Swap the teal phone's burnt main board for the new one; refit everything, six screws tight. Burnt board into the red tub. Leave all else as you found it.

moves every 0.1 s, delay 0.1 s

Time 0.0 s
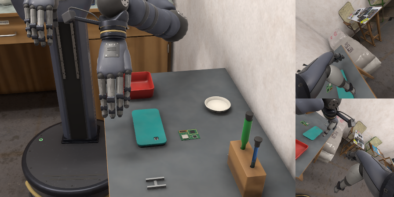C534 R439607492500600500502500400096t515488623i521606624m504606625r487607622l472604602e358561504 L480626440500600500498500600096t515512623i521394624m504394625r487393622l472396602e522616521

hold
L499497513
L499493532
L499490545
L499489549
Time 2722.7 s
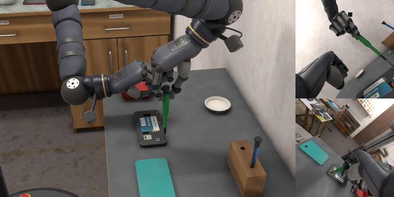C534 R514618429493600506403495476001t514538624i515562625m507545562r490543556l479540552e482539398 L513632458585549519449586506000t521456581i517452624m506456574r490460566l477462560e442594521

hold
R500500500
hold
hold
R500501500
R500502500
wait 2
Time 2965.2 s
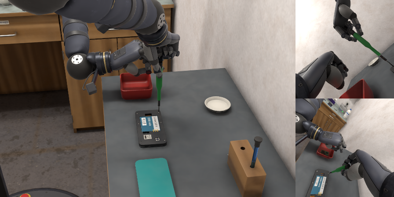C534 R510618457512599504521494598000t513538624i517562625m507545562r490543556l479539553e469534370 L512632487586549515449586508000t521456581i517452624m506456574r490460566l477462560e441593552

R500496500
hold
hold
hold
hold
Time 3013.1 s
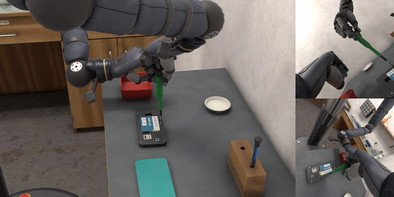C534 R511619447504599514429493570000t512540623i517564626m507545563r490543556l479537554e473545381 L513632476586549514449586509000t521456581i517452624m506456574r490460566l477462560e442594542

R499505499499510500500
hold
hold
R501505499500500500500
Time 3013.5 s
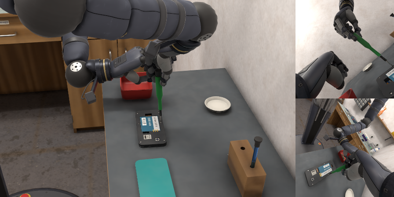C534 R510619447505599513437493578000t512540623i517564626m507545563r490543556l479537554e470546377 L513632476586549514449586509000t521456581i517452624m506456574r490460566l477462560e442594542

hold
hold
R501504498
R502502498
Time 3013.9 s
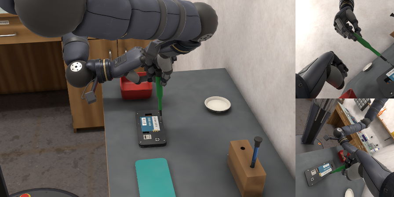C534 R510619447505599513437493577000t512541623i517565626m507545563r490543556l479537554e470546377 L513632476586549514449586509000t521456581i517452624m506456574r490460566l477462560e442594542

R504501499
R504500499
R502498500
R501496500t504519492
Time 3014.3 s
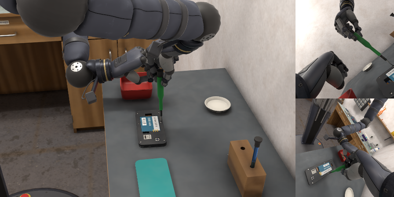C534 R512619446505599513437493578000t515541623i516565626m507545563r490543556l479537554e470546378 L513632476586549514449586509000t521456581i517452624m506456574r490460566l477462560e442594542

R500496500500500499500t503519492
Rt502518492i502483495
hold
hold
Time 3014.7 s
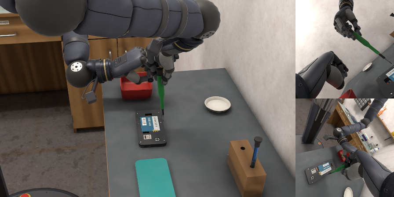C534 R512618446506599513437494577000t515541623i516566626m507545563r490543556l479537554e470545377 L513632476586549514449586509000t521456581i517452624m506456574r490460566l477462560e442594542

R500501500
hold
hold
hold
R499495496500489502500e507495508 L494500491
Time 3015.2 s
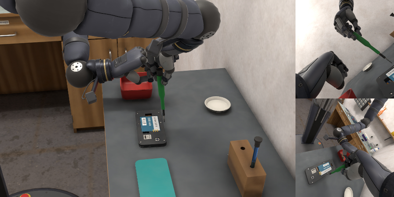C534 R512618446506599513437494578000t515541623i517566626m507545563r490543556l479537554e470545377 L513632476586549514449586509000t521456581i517452624m506456574r490460566l477462560e442594542

R497492491500478503500e513493516 L488500481
R494493485500473504500 L485500477
R489498479499473504500 L486500477
R486500477499473503500 L485500477
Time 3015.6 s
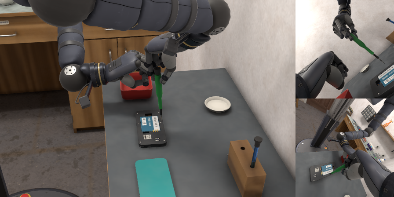C534 R509615442497599514417490555000t514541623i517566626m507545563r490543556l479537554e474543382 L508632468586549514449586509000t521456581i517452624m506456574r490460566l477462560e440596535

R485500477500473503500 L485500477500501500500
R485500477500473504500e504495505 L486500478
R486501479500473504500 L487500480
R492504485500473503500 L492500487
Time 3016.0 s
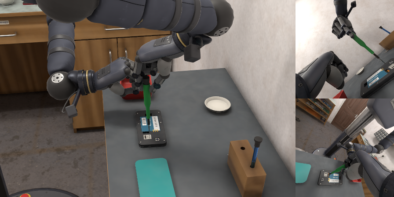C534 R503616433489599512404487523000t514541623i517566626m507545563r490543556l479537554e475542384 L503632460586549514449586509000t521456581i517452624m506456574r490460566l477462560e438597529

R496507492501475503500
R499505498501485502500
R500502500500495501500 L500500501
R500500500499499500500
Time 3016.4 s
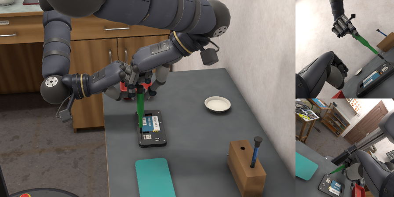C534 R501617428482598508402483490000t514541623i517566626m507545563r490543556l479537554e477543388 L500632456586549514449586509000t521456581i517452624m506456574r490460566l477462560e436597525

hold
hold
hold
R500502500
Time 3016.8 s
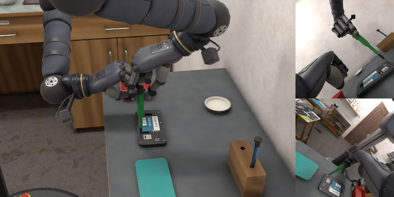C534 R501617428482598507402483489000t514541623i517566626m507545563r490543556l479537554e478543389 L500632456586549514449586509000t521456581i517452624m506456574r490460566l477462560e436597526

R500504500
R499504500
hold
hold
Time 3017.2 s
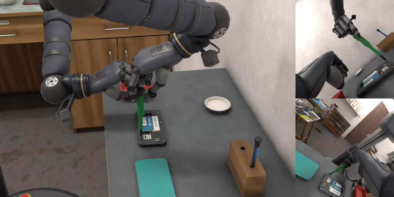C534 R501619428482598507402483489000t514541623i517566626m507545563r490543556l479537554e477543389 L500632457586549514449586509000t521456581i517452624m506456574r490460566l477462560e436597526

hold
hold
R500499500
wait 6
R499500500
hold
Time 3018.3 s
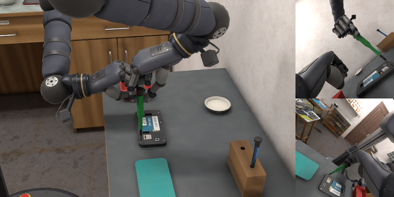C534 R500619428482598507402483489000t514542623i517566626m507545563r490543556l479537554e477543389 L500632457586549514449586509000t521456581i517452624m506456574r490460566l477462560e436597526

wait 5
R500501501
hold
R500501501
R500501500
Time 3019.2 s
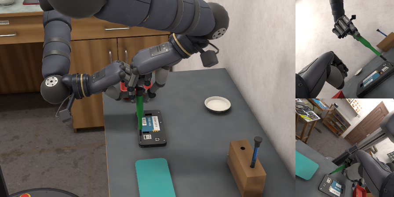C534 R500619428482598507402483489000t514542623i517566626m507545563r490543556l479537554e477543389 L500632456586549514449586509000t521456581i517452624m506456574r490460566l477462560e436597526

hold
hold
R500502499
R500503499
R500504499
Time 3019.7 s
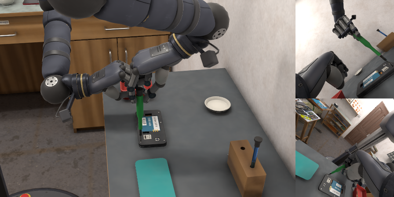C534 R500619428482598507402483489000t514542623i517566626m507545562r490543556l479537554e477544389 L500632457586549514449586509000t521456581i517452624m506456574r490460566l477462560e436597526

R500505498500501500500
R500505498500506500500
R500505498500512500500e495501491
R500505498500515500500e495499489
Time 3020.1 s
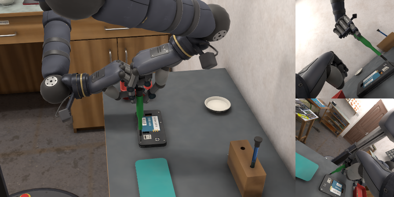C534 R500619428482598509402482498000t514542623i517566626m507545562r490543556l479537554e477544387 L500632457586549514449586509000t521456581i517452624m506456574r490460566l477462560e436597526

R500505498500515499500e495500488
R499505498500509499500i501489498e495503491
hold
R500505500500501500500
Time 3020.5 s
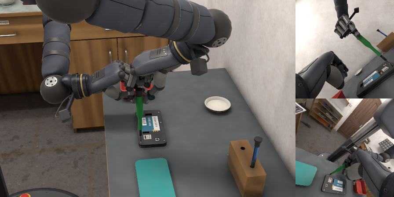C534 R500619427484598511402483511000t513543622i517567627m507545563r490543556l479537554e475543384 L500632456586549514449586509000t521456581i517452624m506456574r490460566l477462560e436597525

L501500500
R501505500500501500500
R500505499500507499500
R498505499500512499500
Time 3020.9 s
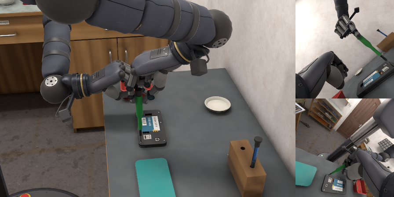C534 R500619428485598512403483515000t514543622i517568627m507545563r490543556l479537554e474544383 L500632457586549514449586509000t521456581i517452624m506456574r490460566l477462560e436597525

R498505498500515500500
R499505498500515500500
R500505499500510500500
hold
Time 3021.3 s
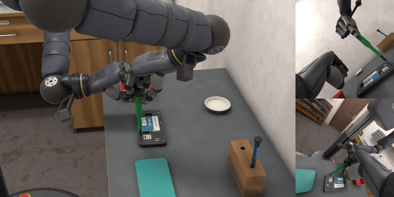C534 R500619427487598515407483532000t514544622i517568627m507545563r490543556l479537554e472545379 L500632456586549514449586509000t521456581i517452624m506456574r490460566l477462560e436597525

hold
hold
R500505499
hold
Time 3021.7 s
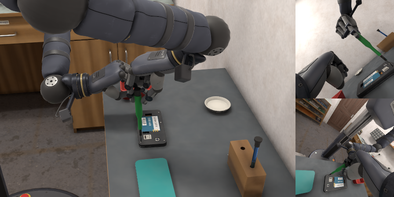C534 R500619427487598515407482533000t514544622i517568627m507545563r490543556l479537554e471545378 L500632457586549514449586509000t521456581i517452624m506456574r490460566l477462560e436597525

hold
R500503500
R501502501
R502501501
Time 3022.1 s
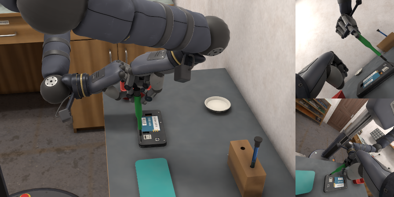C534 R500619427487598515407482533000t514544622i517568627m507545563r490543556l479537554e471545378 L500632457586549514449586509000t521456581i517452624m506456574r490460566l477462560e436597525

R502499501
R501497500
R500496500
R500497500
